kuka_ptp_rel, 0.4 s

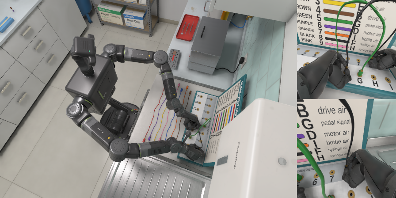R joints 93 22 -112 57 -120 27 -77, 745 -128 70, 32 52 -79, 89 -46 5, 1, tips 17 35 106, 19 57 108, 7 45 62, -10 44 56, -22 42 51. L joints 90 15 -107 74 31 -42 136, 676 -30 76, 35 -60 -72, -90 -44 -7, 2, tips 19 -34 106, 19 -58 107, 6 -46 62, -10 -43 56, -22 -42 50. Torso joints 280. Base. Camera 589 -397 1222, -21 38 -90, 93 36 -7

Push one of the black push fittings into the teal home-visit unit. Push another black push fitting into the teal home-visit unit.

R: PTP_REL {A1 -0.53, A2 -0.28, A3 0.01, A4 -0.43, A5 -0.59, A6 -0.30, A7 0.44}
R: GRIP(0.0)
L: PTP_REL {A1 -0.34, A2 -0.45, A3 -0.32, A4 -0.57, A5 -0.49, A6 0.26, A7 0.56}
L: GRIP(0.4)
